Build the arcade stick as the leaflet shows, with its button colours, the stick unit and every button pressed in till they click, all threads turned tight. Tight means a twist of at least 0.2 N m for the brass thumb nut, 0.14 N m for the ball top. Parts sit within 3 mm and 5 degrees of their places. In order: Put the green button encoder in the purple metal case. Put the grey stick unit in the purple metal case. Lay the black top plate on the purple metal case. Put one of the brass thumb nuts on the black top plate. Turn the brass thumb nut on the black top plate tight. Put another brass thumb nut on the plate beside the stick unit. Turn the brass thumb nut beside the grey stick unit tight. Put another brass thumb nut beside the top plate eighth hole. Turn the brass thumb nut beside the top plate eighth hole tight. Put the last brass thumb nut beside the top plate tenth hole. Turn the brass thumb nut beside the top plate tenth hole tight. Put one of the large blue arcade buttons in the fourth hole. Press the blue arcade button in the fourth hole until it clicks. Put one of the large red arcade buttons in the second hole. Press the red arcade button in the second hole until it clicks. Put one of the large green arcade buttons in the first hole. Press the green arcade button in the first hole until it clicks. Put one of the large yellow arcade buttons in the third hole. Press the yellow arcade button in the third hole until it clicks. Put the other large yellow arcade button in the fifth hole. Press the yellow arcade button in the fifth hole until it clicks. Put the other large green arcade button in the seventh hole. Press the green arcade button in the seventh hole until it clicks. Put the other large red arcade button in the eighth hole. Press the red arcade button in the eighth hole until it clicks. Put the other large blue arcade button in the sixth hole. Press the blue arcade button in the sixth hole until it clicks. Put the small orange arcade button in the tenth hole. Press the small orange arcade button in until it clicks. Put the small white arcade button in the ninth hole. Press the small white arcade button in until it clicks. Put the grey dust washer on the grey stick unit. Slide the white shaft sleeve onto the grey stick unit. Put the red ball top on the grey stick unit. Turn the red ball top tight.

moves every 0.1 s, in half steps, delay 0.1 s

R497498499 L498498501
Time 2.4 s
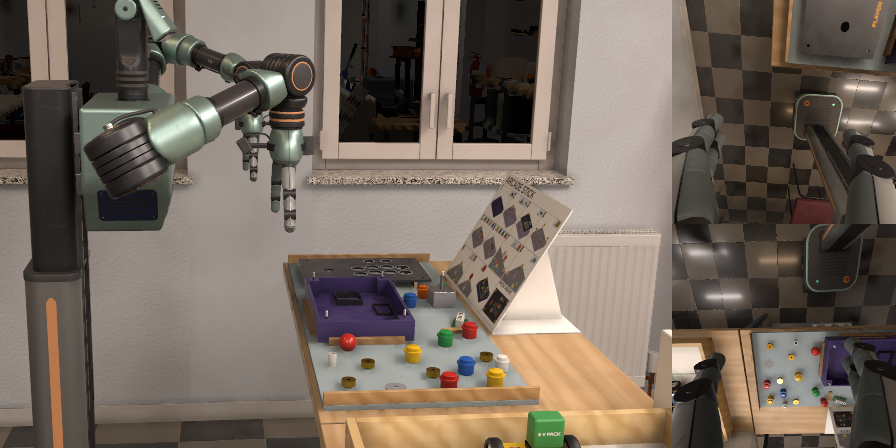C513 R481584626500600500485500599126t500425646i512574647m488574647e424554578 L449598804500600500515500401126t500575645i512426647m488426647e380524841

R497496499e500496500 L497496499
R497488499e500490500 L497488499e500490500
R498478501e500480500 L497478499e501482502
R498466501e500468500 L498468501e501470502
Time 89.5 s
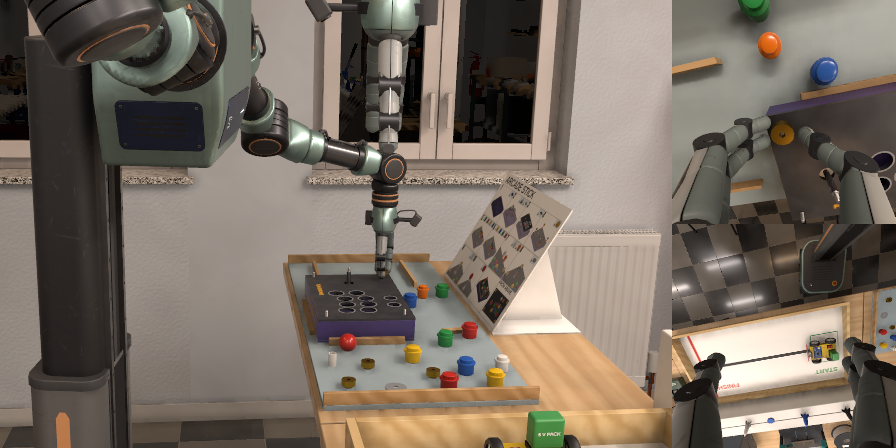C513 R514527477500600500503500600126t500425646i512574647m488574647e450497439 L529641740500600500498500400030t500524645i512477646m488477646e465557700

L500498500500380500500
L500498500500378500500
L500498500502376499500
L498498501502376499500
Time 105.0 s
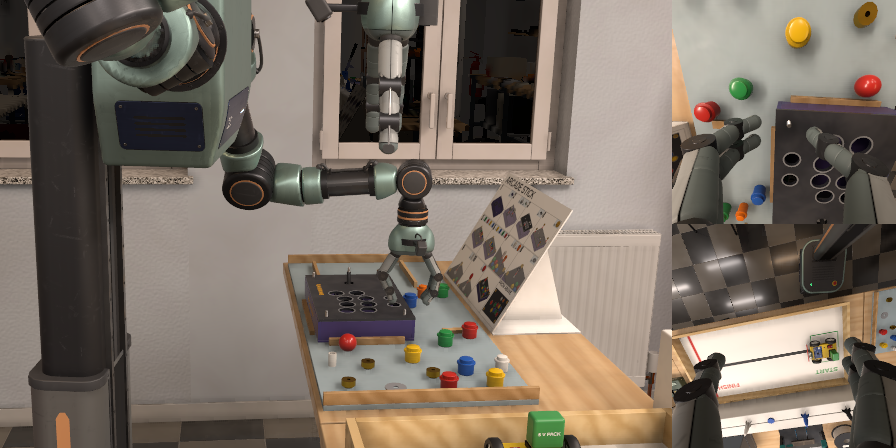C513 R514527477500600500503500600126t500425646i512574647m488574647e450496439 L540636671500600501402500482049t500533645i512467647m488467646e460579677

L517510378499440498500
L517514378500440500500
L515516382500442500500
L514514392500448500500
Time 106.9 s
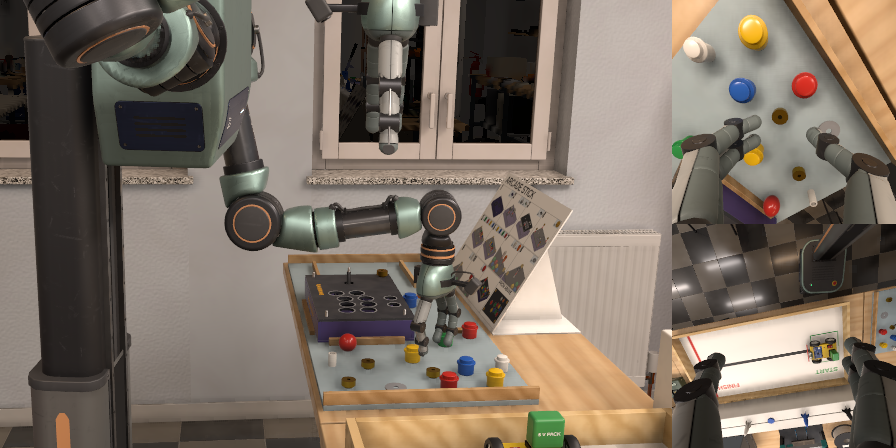C513 R514527476500600500503500600126t500425646i512574647m488574647e450497439 L547641627500600501441501419049t500533645i512467647m488467646e467588629

hold
hold
L499520503t500498500i500503500m500502500
L500540504498500501500t500489500i500511500m500510500
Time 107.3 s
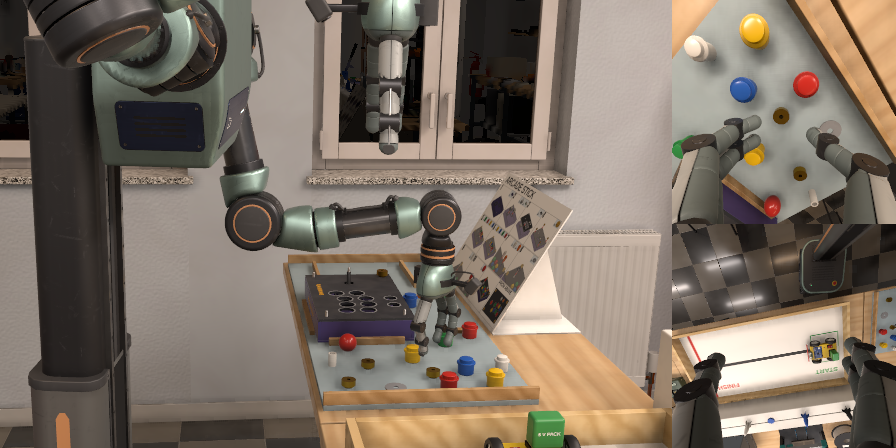C513 R514527476500600500503500600126t500425646i512574647m488574647e450497439 L547641627500600501441501419049t500533645i512467647m488467646e467588629

L500554504t500488500i500512500m500511500
L501552502t500488500i500512500m500511500
L499540503t500489500i500511500m500511500
L499522503t500495500i500505500m500510500
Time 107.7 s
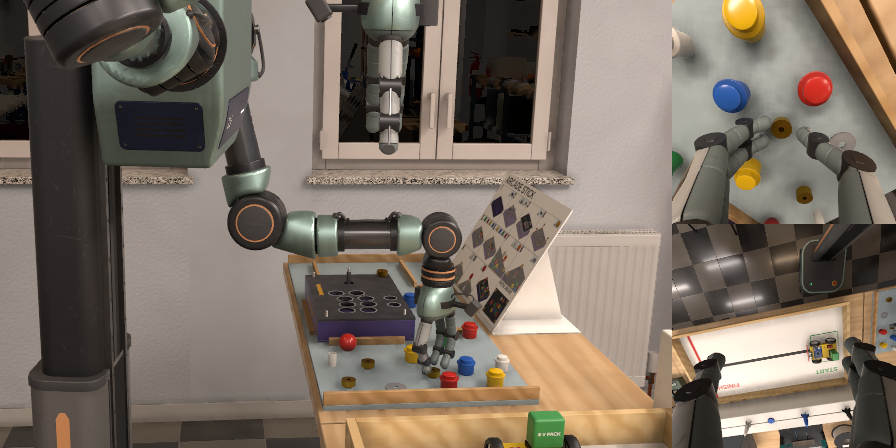C513 R514527476500600500503500600126t500425646i512574647m488574647e450497439 L547652628499600500441499419025t500521645i512480647m488478646e468588630

L498508501t500496500i500505500m500504500
L496502502t500499500i500501500m500499500
Lt500487495i500511496m500508497
Lt500476488i500519492m500517493
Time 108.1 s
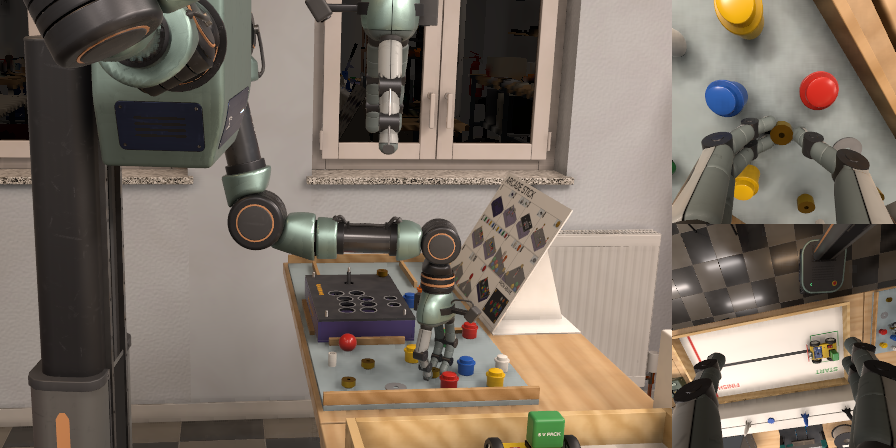C513 R514527476500600500503500600126t500425646i512574647m488574647e450497439 L547654628500600500441500419018t500517646i512483647m488482647e468588631

Lt500480490i500517493m500516494
Lt500482492
Li500516494m500514495
hold
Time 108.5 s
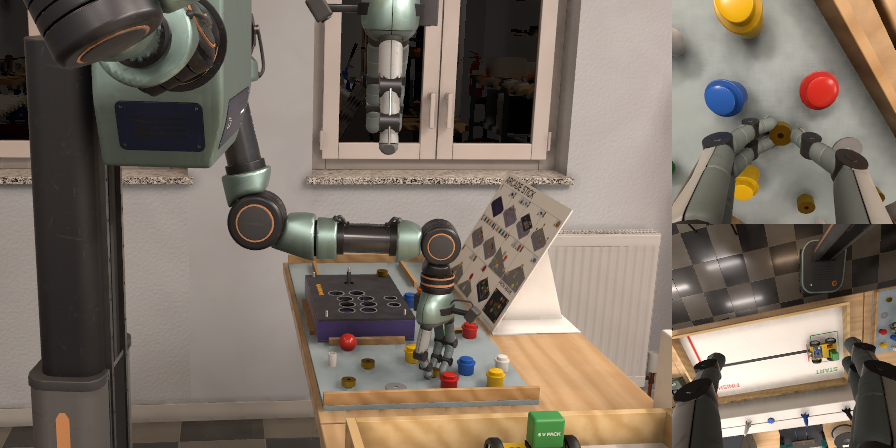C513 R514527476500600500503500600126t500425646i512574647m488574647e450497439 L547654628500600500441500419014t500514645i512485647m488483646e468588631

hold
L498480508500496500500t500483493i500515494
L495462521499488498500
L491452546499472498500
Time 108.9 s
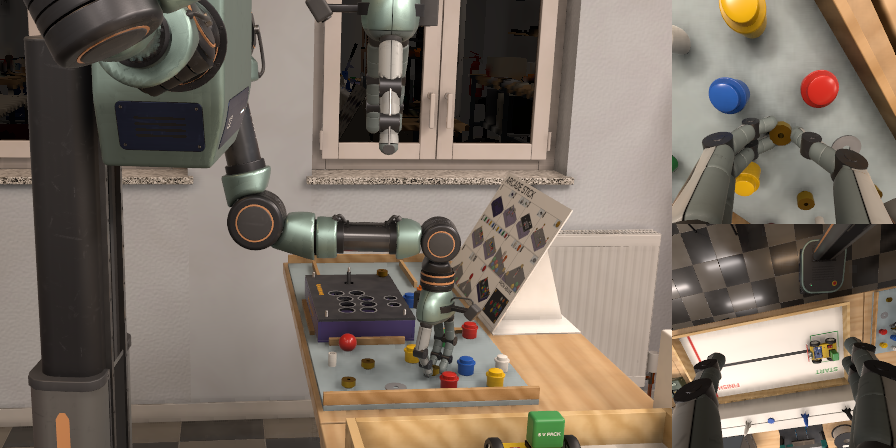C513 R514527476500600500503500600126t500425646i512574647m488574647e450497439 L547652628500600500443500418014t500515645i512485647m488483646e468588631

L486454570500456500500t500484492m500513495
L483456594500440500500
L483460610500430500500t500485494i500513495m500512496
L481466615500428500500t500484493i500514494m500513495
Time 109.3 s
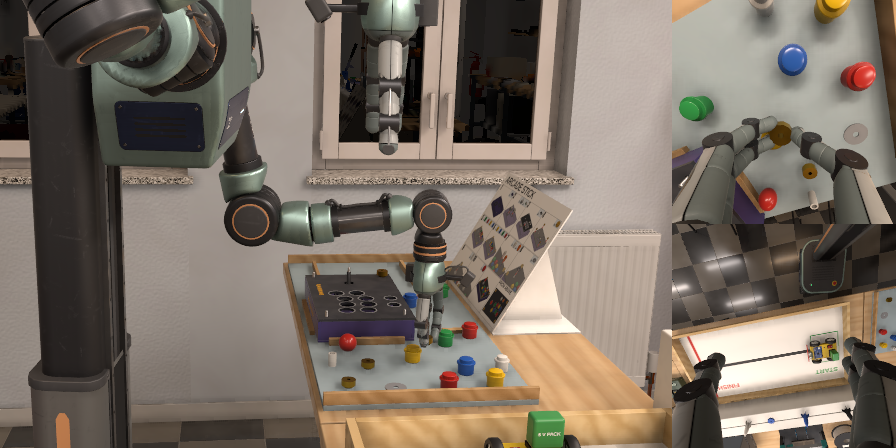C513 R514527476500600500503500600126t500425646i512574647m488574647e450497439 L544643644501600500474500403014t500515645i512485647m488483646e465589643

L480466616500426500500t500481491i500517493m500516494
L480468616498424501500i500516493m500515494
L480470616498424501500i500517493
L480476621500422500500t500479489i500518492m500517493
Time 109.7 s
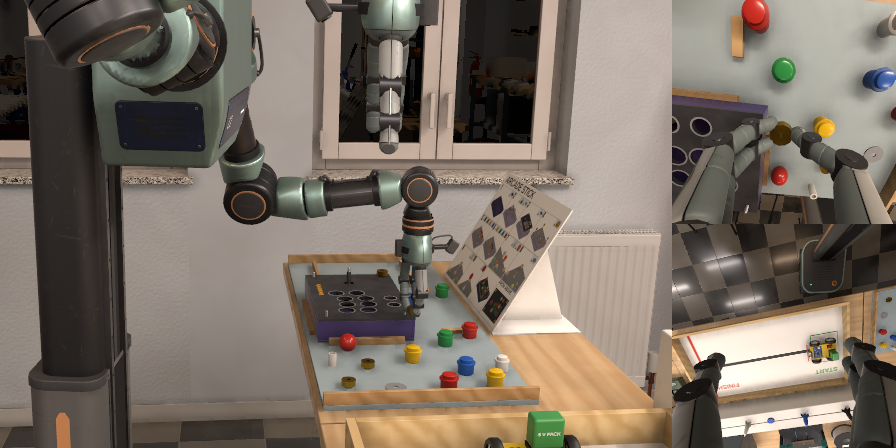C513 R514527476500600500503500600126t500425646i512574647m488574647e450497439 L541636667500600500526500403014t500515645i512485646m488484646e461583667

L479482619500424500500t500478489i500519492m500518493
L479482619500424500500
L478482622500420500500t500480491i500518493m500516494
L479482619500420500500t500478490i500519492m500518493
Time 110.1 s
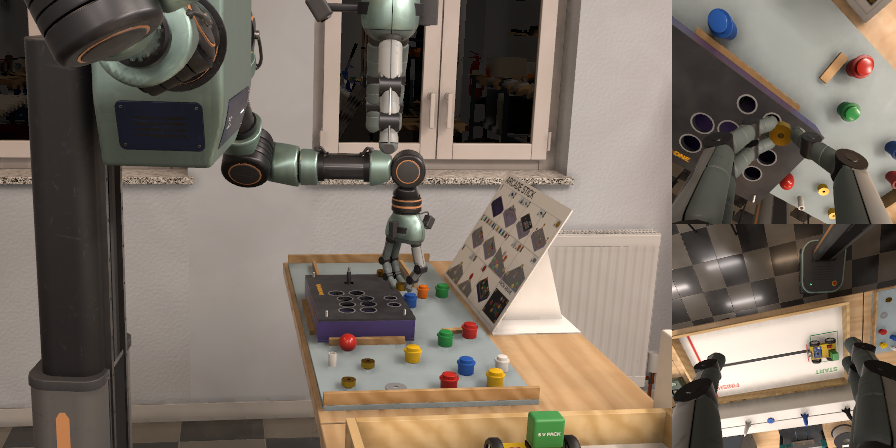C513 R514527477500600500503500600126t500425646i512574647m488574647e450497439 L537632692500600500572500431013t500515645i512485646m488484646e458570689

L480484616500422500500t500477488i500520491m500519492
L481484615500426500500
L479484612502428499500t500480491i500517493m500516494
L482486592502440499500t500483493i500515494m500514495
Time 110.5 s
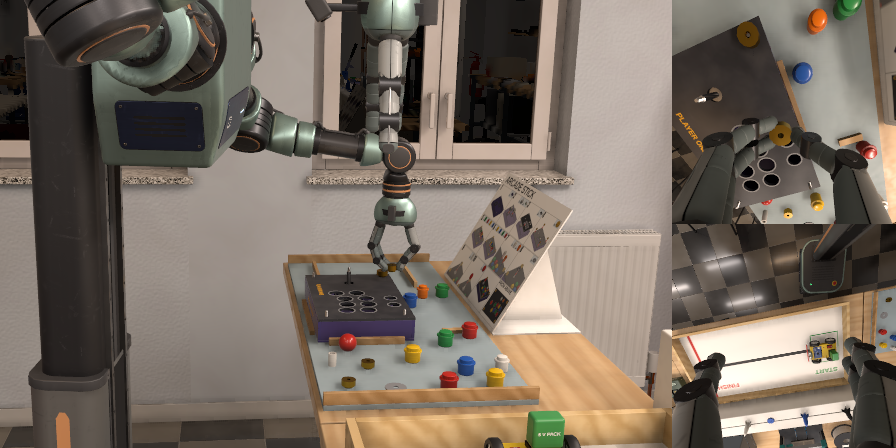C513 R514527477500600500503500600126t500425646i512574647m488574647e450497439 L533630715500600500598500478013t500514645i512485646m488484646e456556703

L486488570500454500500t500486494i500513495m500512496
L492492539500474500500
hold
hold
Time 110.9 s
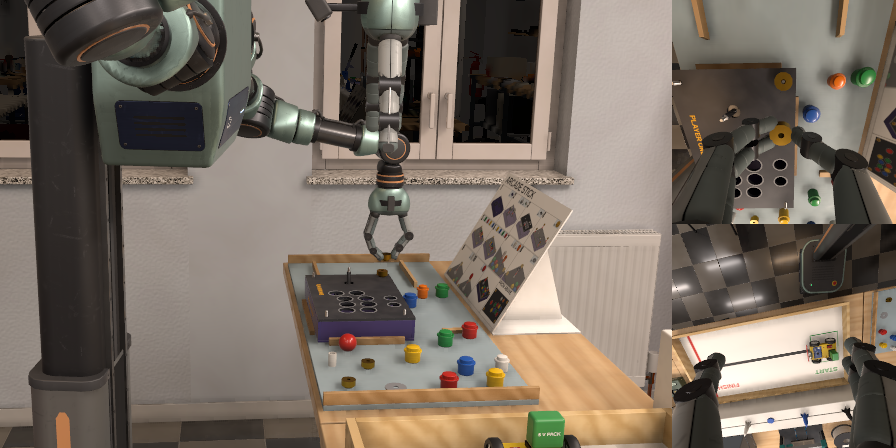C513 R514527477500600500503500600126t500425646i512574647m488574647e450497439 L531628728500600500600500506014t500515645i512485646m488484646e457549707

Lt500486494i500512495
hold
hold
L499498498
L498498496
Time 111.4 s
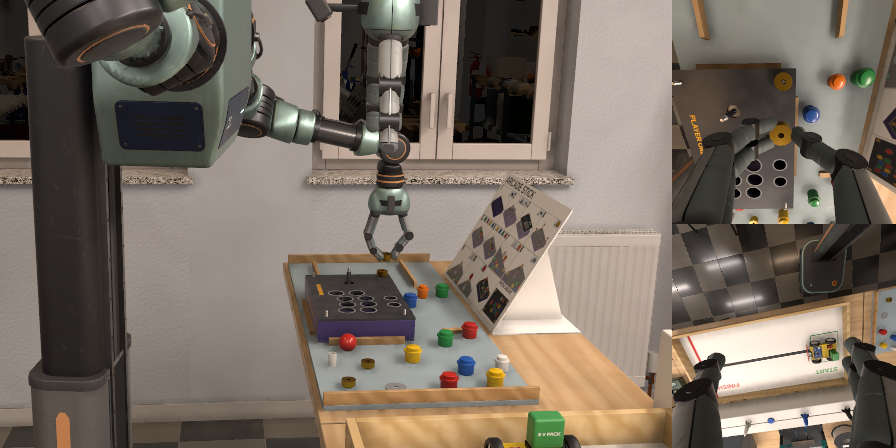C513 R514527477500600500503500600126t500425646i512574647m488574647e450497439 L531628728500600500600500506014t500515645i512485646m488484646e457549707

hold
hold
hold
B496498505
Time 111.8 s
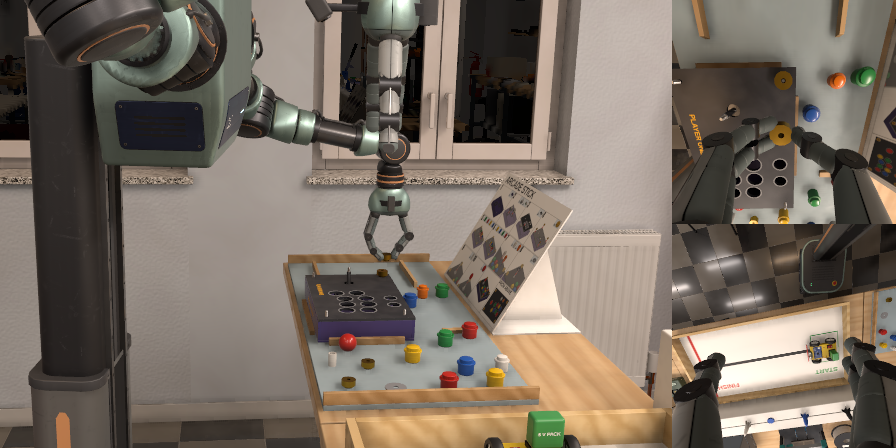C513 R514527477500600500503500600126t500425646i512574647m488574647e450497439 L531628727500600500600500506014t500515645i512485646m488484646e457549707

B484493519
B470487535
B461482546
L484490495 B462482545
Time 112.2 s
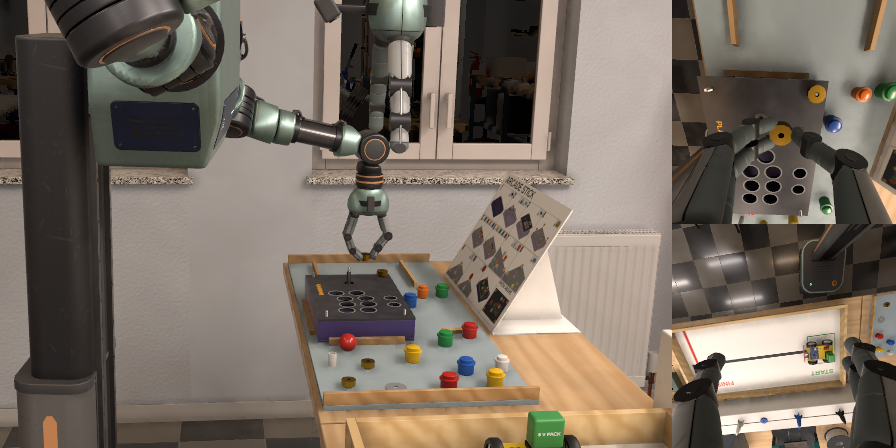C513 R515527480499600499496501600126t500425646i512574647m488574647e451497437 L515629731499600500599501512014t500515645i512485646m488484646e444549706

B471487534
hold
hold
hold
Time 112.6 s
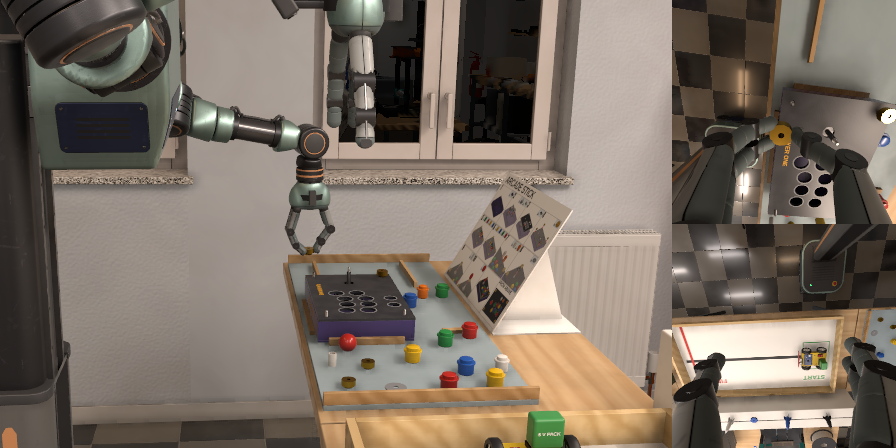C513 R506527479501600500488500599126t500425646i512574647m488574647e452496434 L489626730502600501598498520014t500515645i512485646m488484646e421549700

hold
hold
hold
hold
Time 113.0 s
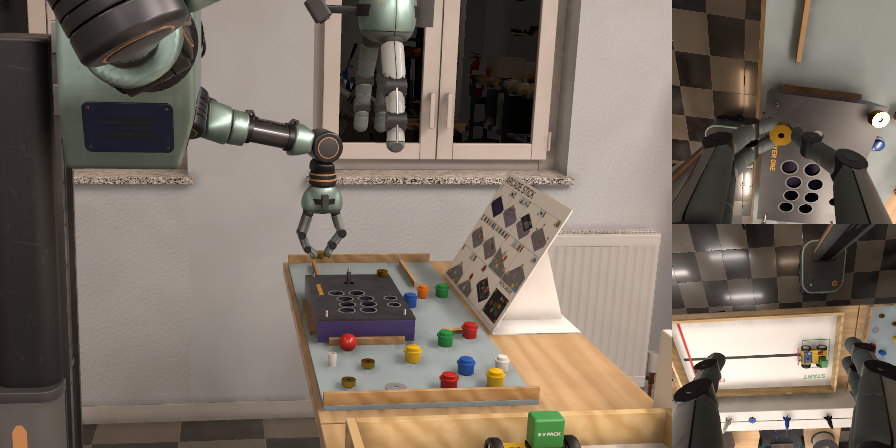C513 R512528482499600499488501599126t500425646i512574647m488574647e453496435 L494629732500600500598500520014t500515645i512485646m488484646e422550701

hold
hold
hold
L505520504500502500500
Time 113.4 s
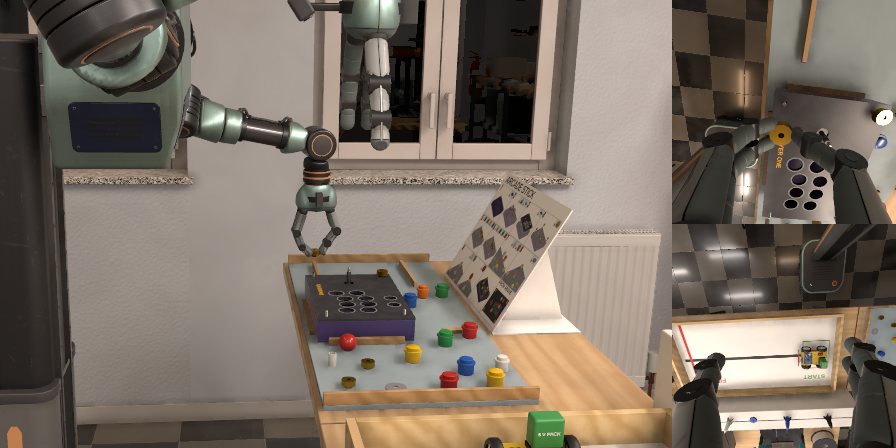C513 R510527481500600500488500599126t500425646i512574647m488574647e452496434 L492628731500600500598500520014t500515645i512485646m488484646e422549701

L500538504500504500500
L497544499500502500500
L497532499500498500500
L497518499500496500500
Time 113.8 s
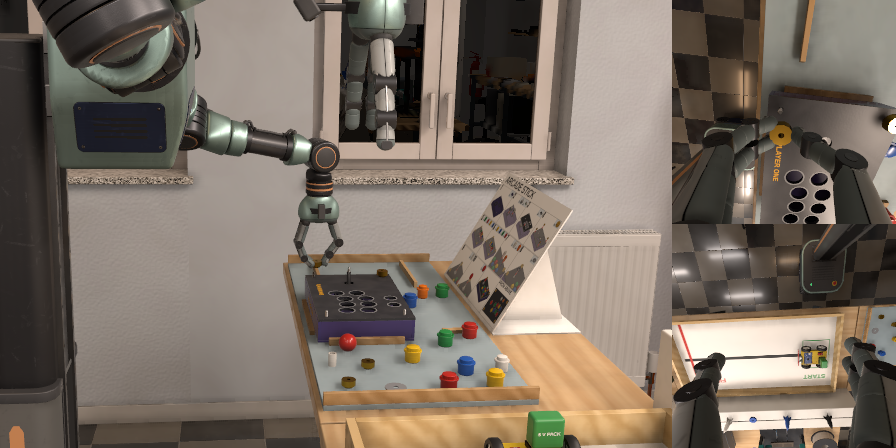C513 R510527481500600500488500599126t500425646i512574647m488574647e452497435 L493635732500600500598500518014t500515645i512485646m488484646e424555698

Lm500512495
L500500500
hold
hold
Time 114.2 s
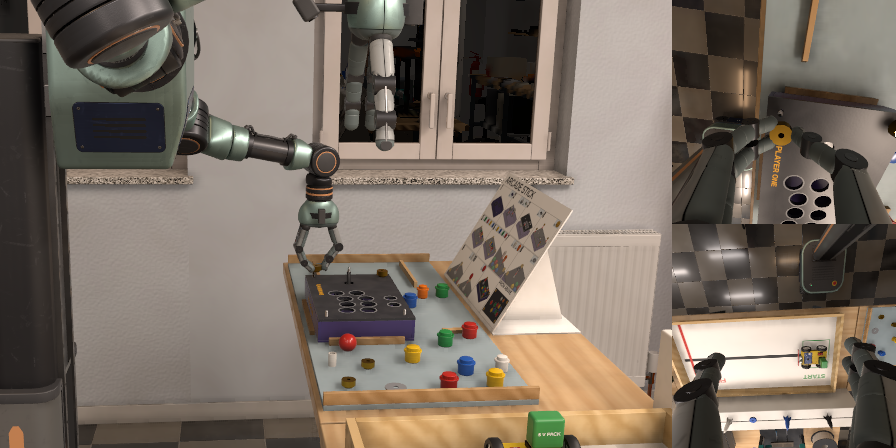C513 R511527481500600500488500599126t500425646i512574647m488574647e452497434 L493637732500600500598500520014t500515645i512485646m488484646e425557696

hold
hold
hold
hold
L494498515
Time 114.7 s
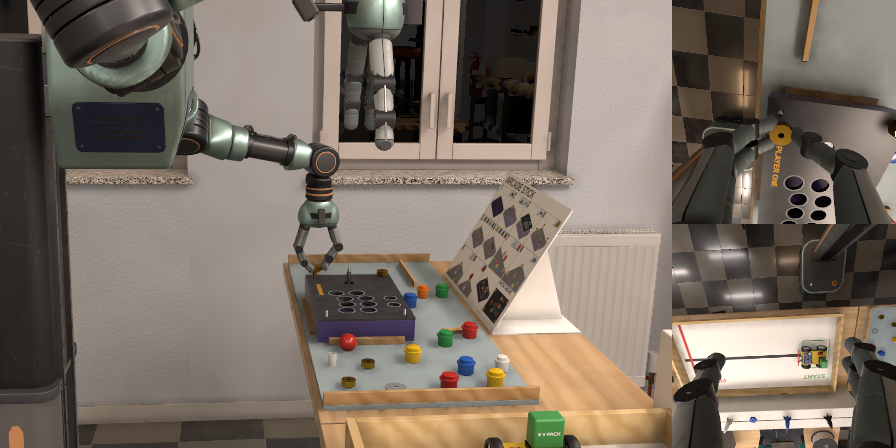C513 R510527481500600500488500599126t500425646i512574647m488574647e452497434 L493637732500600500598500520014t500515645i512485646m488484646e425557696

L489498526
L489500522
hold
L496504500
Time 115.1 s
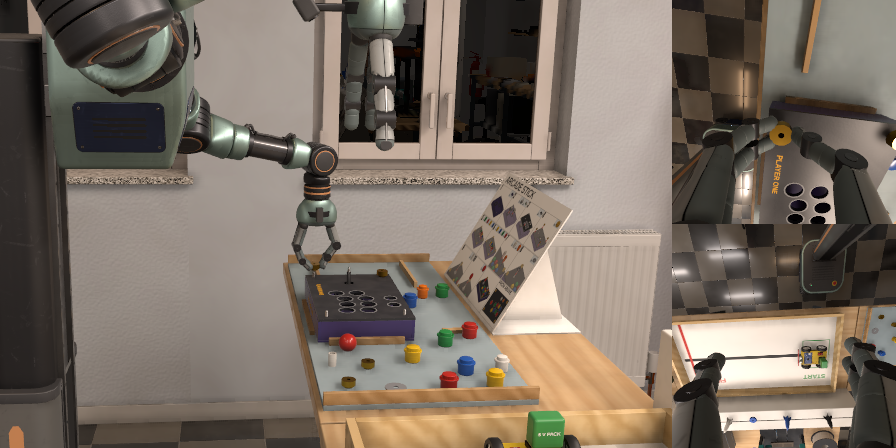C513 R510527481500600500488500599126t500425646i512574647m488574647e452497434 L492637736500600500598500520014t500515645i512485646m488484646e426556697

L497506499
L499508498
L499508498
hold
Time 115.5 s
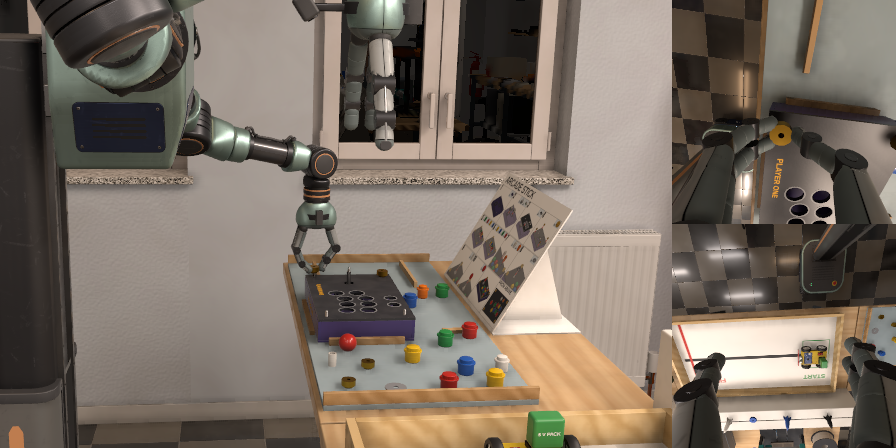C513 R510527481500600500488500599126t500425646i512574647m488574647e452497434 L491639736500600500598500520014t500515645i512485646m488484646e427557696

hold
hold
hold
L497502499500512500500
L497504499500530500500
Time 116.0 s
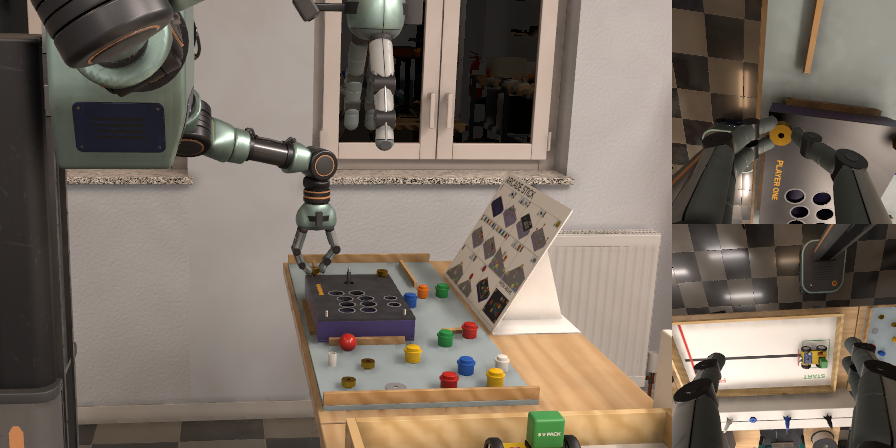C513 R510527481500600500488500599126t500425646i512574647m488574647e452497434 L491639736500600500598500519014t500515645i512485646m488484646e427557696

L499504498500566500500
L498500496500600500500
L498498496502620499500t500484493i500514495m500514495
L496498497500624500500t500482492m500515494
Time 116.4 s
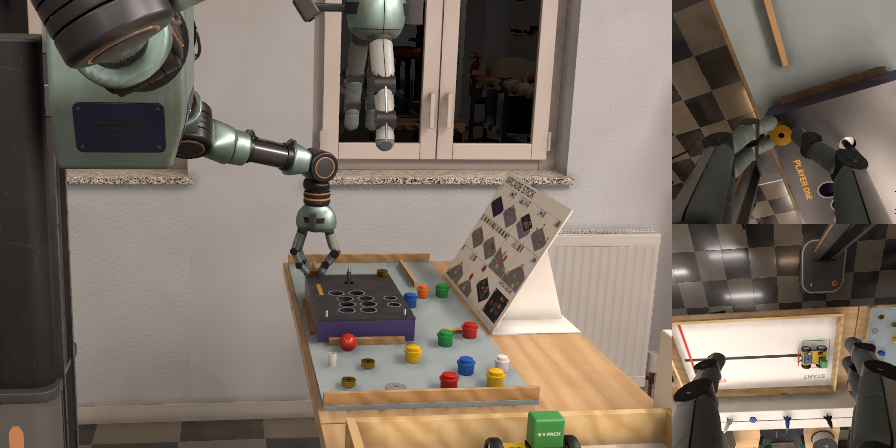C513 R511527481500600500488500599126t500425646i512574647m488574647e452497434 L491640736499600500595501467014t500515645i512485646m488484646e428558695

L496498497500626500500t500480490i500516493m500516493
L496498497500626500500t500478489i500518492m500518492
L495498498500626500500i500518493m500517493
L496498500500626500500
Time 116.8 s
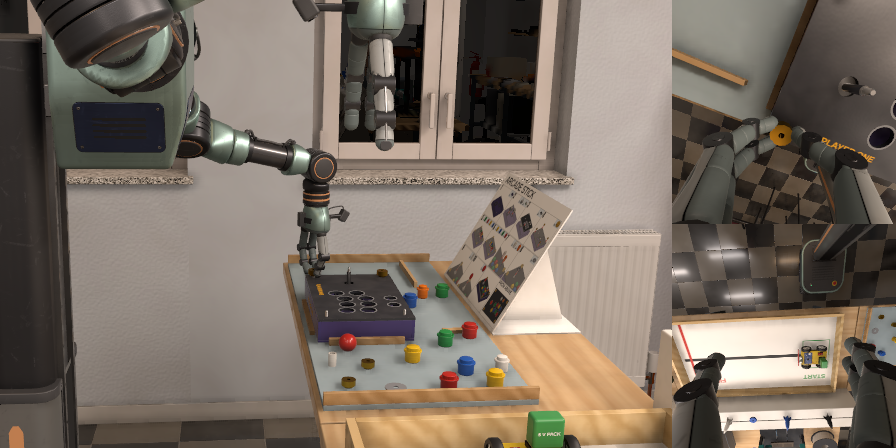C513 R510527481500600500488500599126t500425646i512574647m488574647e452497434 L491640735500600501536501407013t500515645i512485646m488484646e427558695

L496498500500626500500
L494498501500624500500
L495498503500624500500
L495498503500620500500t500479490i500517493
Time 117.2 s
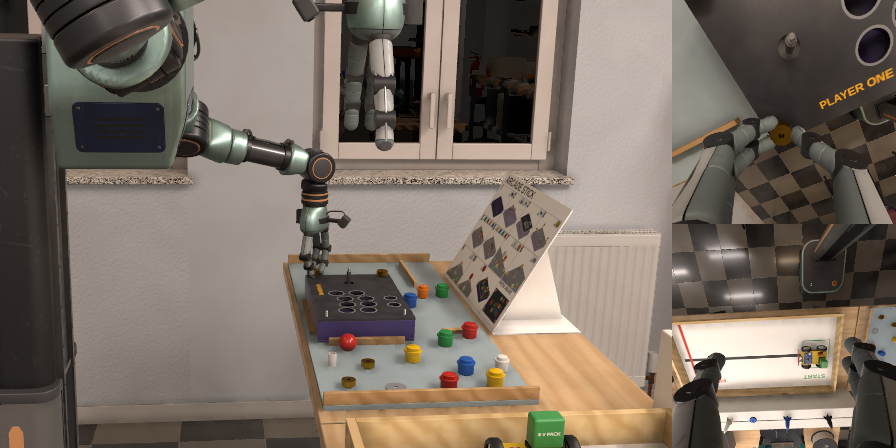C513 R510527481500600500488500599126t500425646i512574647m488574647e452497434 L491640735500600501451501413013t500515645i512485646m488484646e426558695

L496498505500618500500
L497498504500618500500
L497498504500620500500
L497498504500620500500t500480491i500516494m500515494
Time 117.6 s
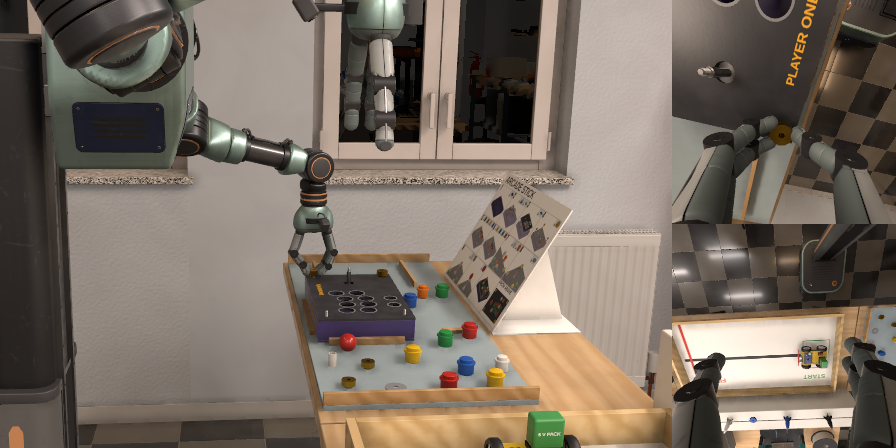C513 R510527481500600500488500599126t500425646i512574647m488574647e452497434 L490640736501600500402501478013t500515645i512485646m488484646e425557696

L498498505500620500500
L500498504500618500500
L500498504502620499500t500481491
L500498504502620499500
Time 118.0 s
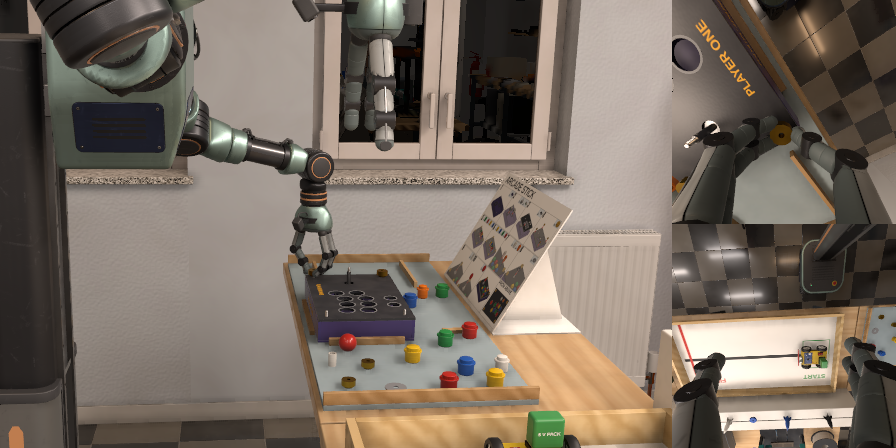C513 R510527481500600500488500599126t500425646i512574647m488574647e452497434 L490640736501600499418501558013t500515645i512485647m488484646e426557696

L502498504502620499500
L502498504501620502500
L501498502501620502500
L503498501500618500500
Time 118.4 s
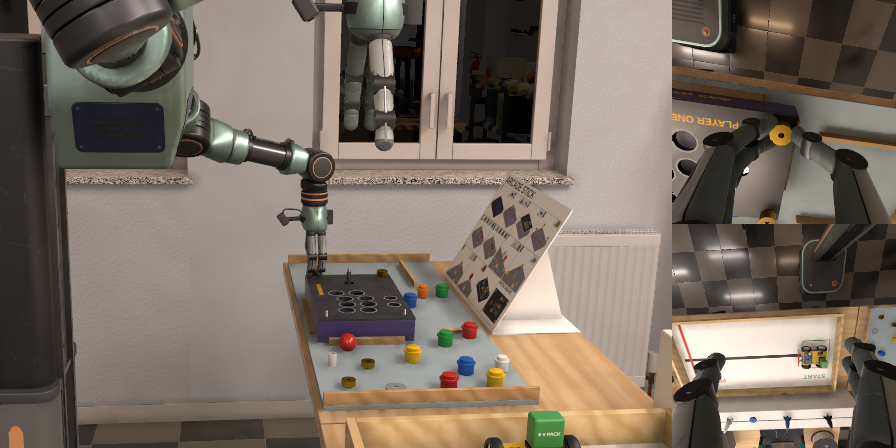C513 R510527481500600500488500599126t500425646i512574647m488574647e452496435 L491640737500600500489500599013t500515645i512485647m488484646e427557696

L503498501500620500500
L502498499502622499500
L502498499502608499500
L500498500500564500500
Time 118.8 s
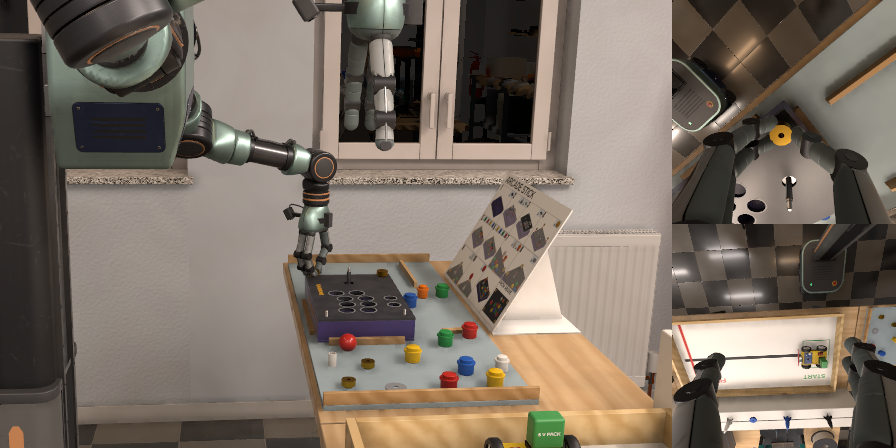C513 R510527481500600500488500599126t500425646i512574647m488574647e452496435 L491640736500600500566500575013t500515645i512485647m488484646e428558695

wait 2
Lt500482492i500515494m500514494
Lt500489496i500509497m500509497
L497496499501494497500t500498500i500502500m500502500
L497496499501490497500t500501500i500499500m500499500
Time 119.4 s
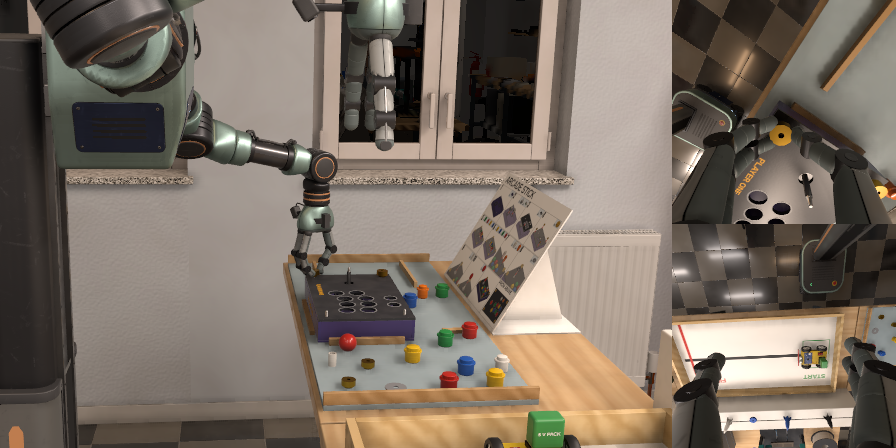C513 R510527481500600500488500599126t500425646i512574647m488574647e452497435 L491640736499600500578501562014t500515645i512485647m488484646e428558695

L497496499500490500500t500502500i500498500m500498500
L497498499500490500500t500503499i500497499m500497499
L499498498500490500500t500506499i500493499m500495499
L499498498500474500500t500506500i500493500m500494500
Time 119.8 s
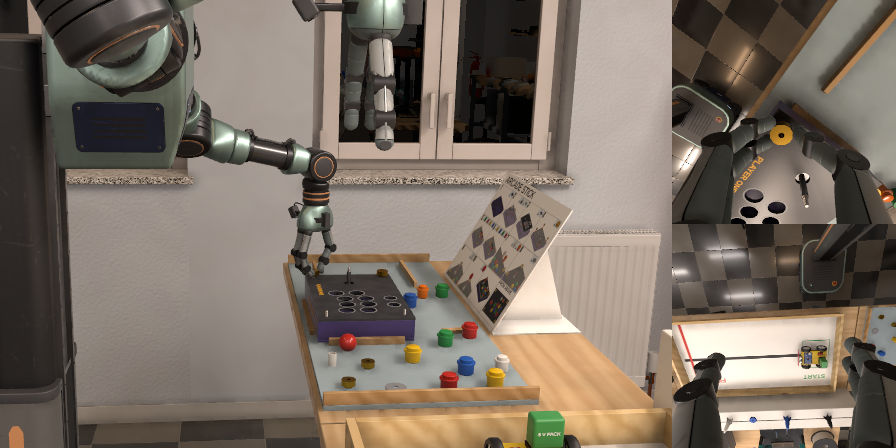C513 R510527481500600500488500599126t500425646i512574647m488574647e452497435 L491640736500600500574500567019t500518646i512483647m488481646e427558695

L497498499500434500500i500495500m500496501
L496498500500398500500i500498500m500499501
L496498500500380500500
L496498500500380500500i500501500
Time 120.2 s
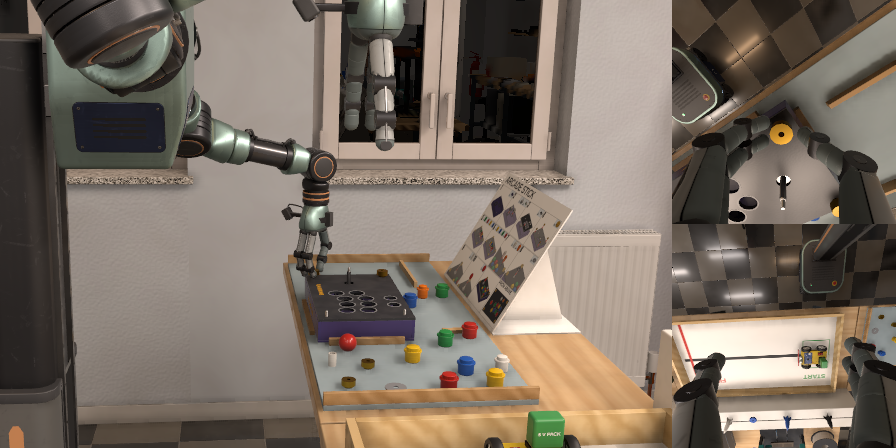C513 R510527481500600500488500599126t500425646i512574647m488574647e452497435 L491640736500600500540500592030t500524645i512476647m488476647e427558695

L496498500500378500500
L497498499500378500500
L496498497500380500500
L496498497500380500500
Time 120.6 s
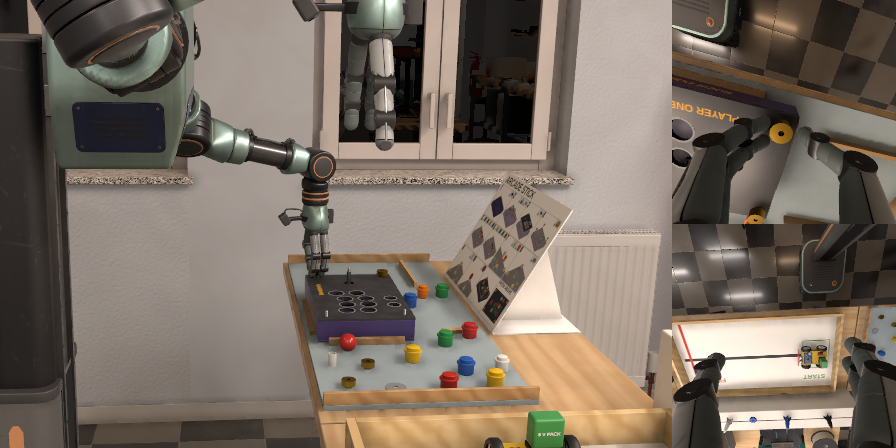C513 R510527481500600500488500599126t500425646i512574647m488574647e452497435 L491640737500600500457500591030t500524645i512477647m488477647e427557696

L496498497502380499500
L496498497502380499500
L496498497500378500500
L498498496499378498500
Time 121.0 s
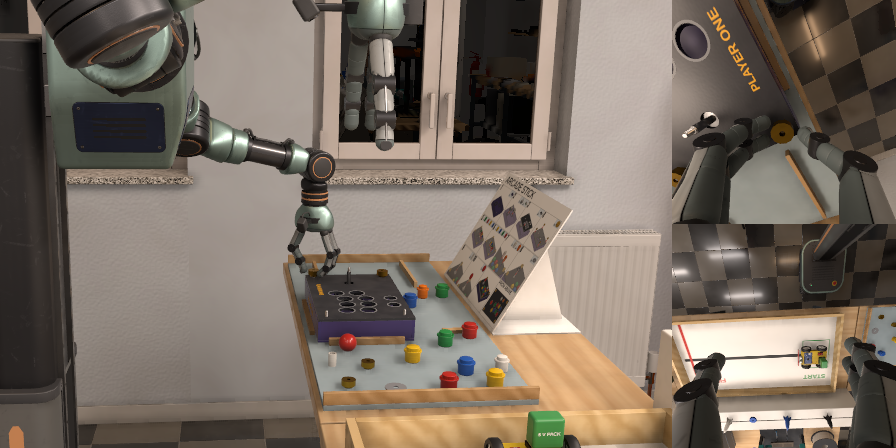C513 R510527481500600500488500599126t500425646i512574647m488574647e452497434 L490640736500600501404500529030t500524645i512477647m488477647e426557696

L501498497499380498500
L499498498500380500500
L499498498500380500500
L498498496500378500500
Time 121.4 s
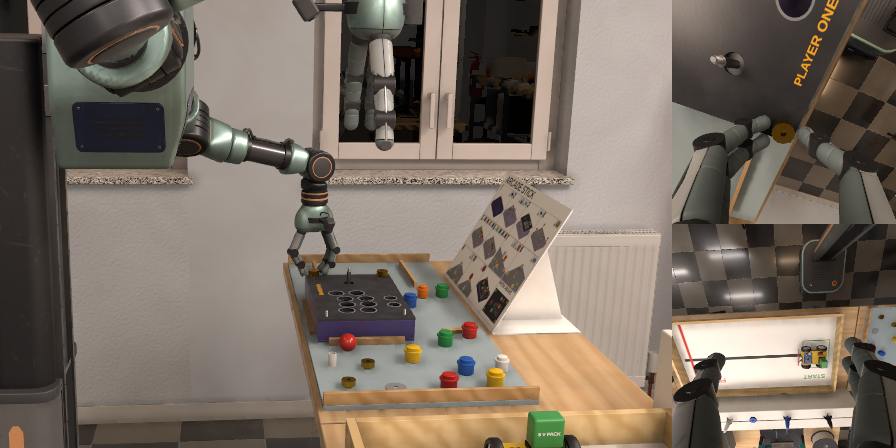C513 R510527481500600500488500599126t500425646i512574647m488574647e452497434 L490640736500600500415500447030t500524645i512477647m488477647e426557696

L501498497500380500500
L501498497500378500500
L502498499502378499500
L500498500502380499500
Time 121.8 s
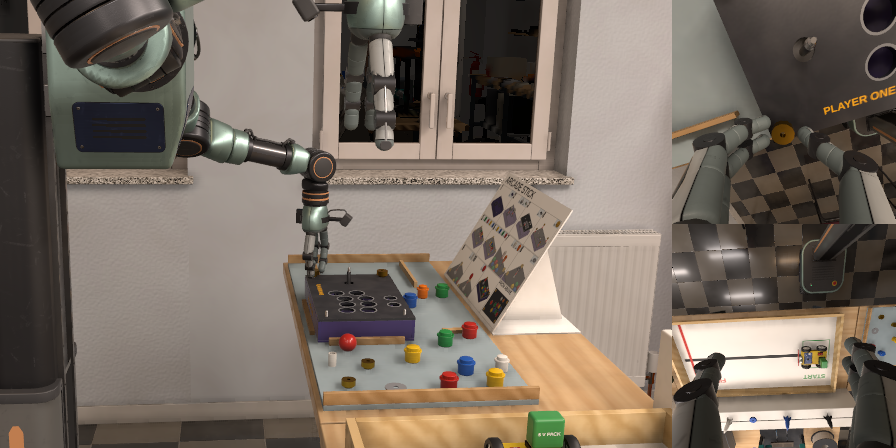C513 R510527481500600500488500599126t500425646i512574647m488574647e452497434 L491640735500600500485500401030t500524645i512477647m488477647e426558695

L500498500500378500500
L498498501499380498500
L498498501500378500500
L498498501500378500500
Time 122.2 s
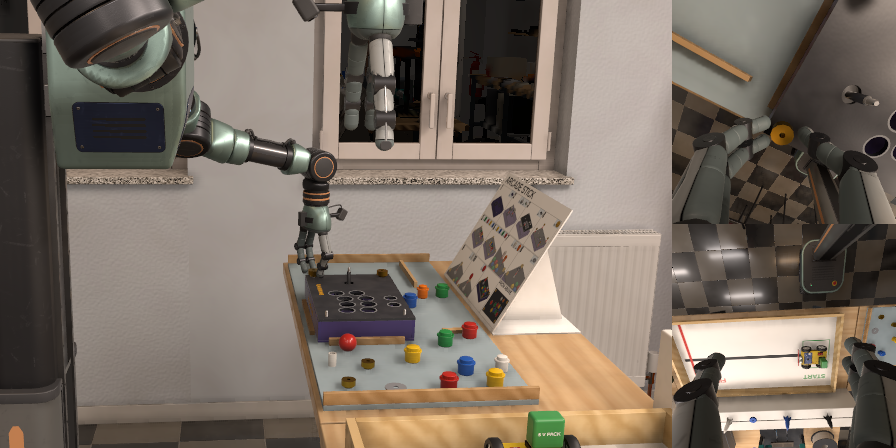C513 R510527481500600500488500599126t500425646i512574647m488574647e452497435 L491640736500600500564500423030t500524645i512477647m488477647e427558695

L500498500500378500500
L498498501500378500500
L498498501500388500500
L498498501500428500500
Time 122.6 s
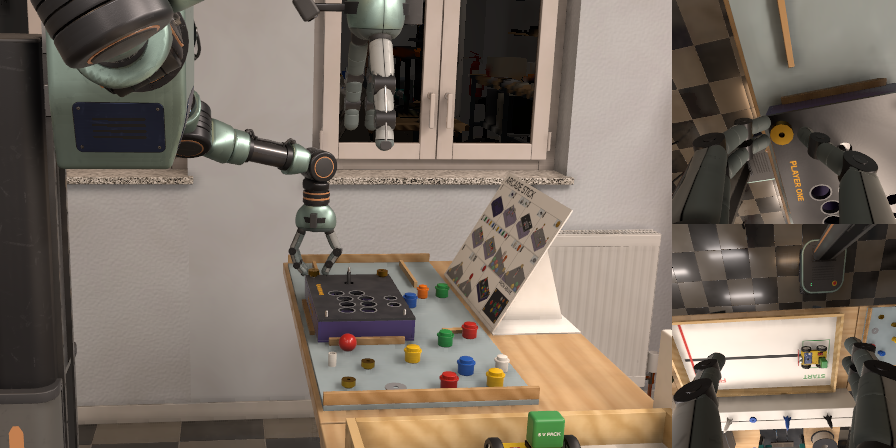C513 R510527481500600500488500599126t500425646i512574647m488574647e452497435 L491640736500600500600500498030t500524645i512477647m488477647e427558695

L498498501502468499500
hold
hold
L497498499500504500500t500496500i500504500m500504500
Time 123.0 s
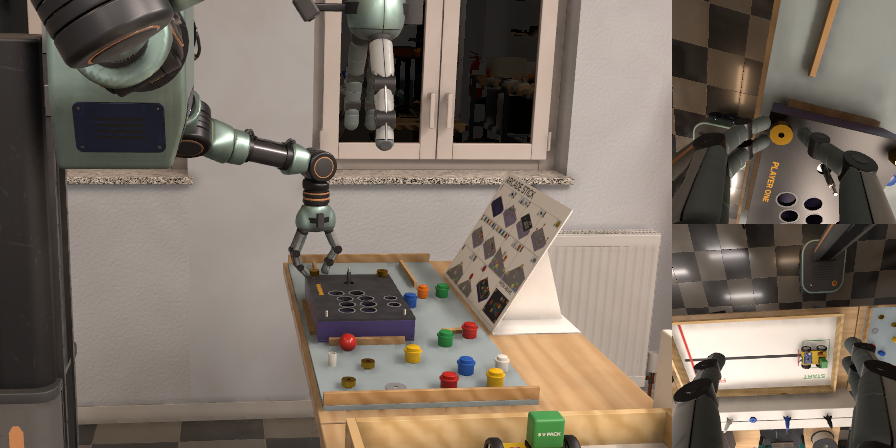C513 R510527481500600500488500599126t500425646i512574647m488574647e452497435 L491640736500600500595500531030t500524645i512477647m488477647e427558695

L497498499500508500500t500495500i500505500m500505500
L497498499500510500500t500495500i500505500m500505500
L499498498500518500500t500496500i500505500m500505500
L499498498500554500500t500492497i500506498m500507498
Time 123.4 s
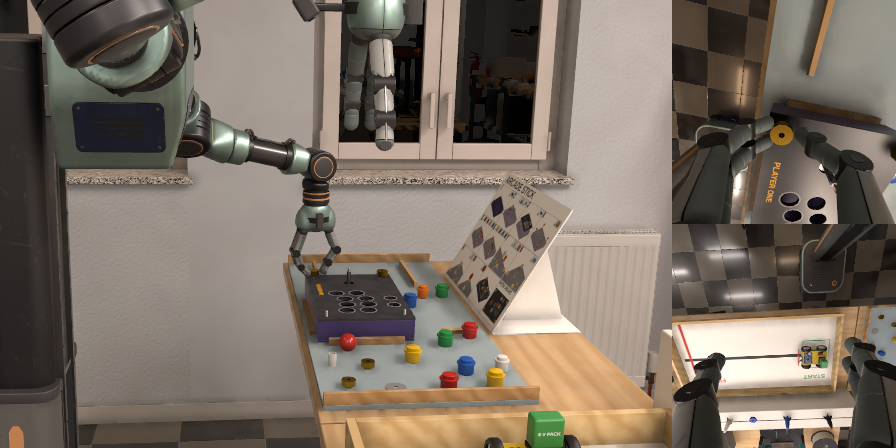C513 R510527481500600500488500599126t500425646i512574647m488574647e452497434 L491640736500600500596500527021t500519645i512481647m488481647e427558695

L499498498500594500500t500480491i500515494m500516494
L498498496500616500500t500472485i500522490m500522490
L498498496500620500500t500477488i500518492m500518492
L496498497499622498500t500482492i500513495m500514494
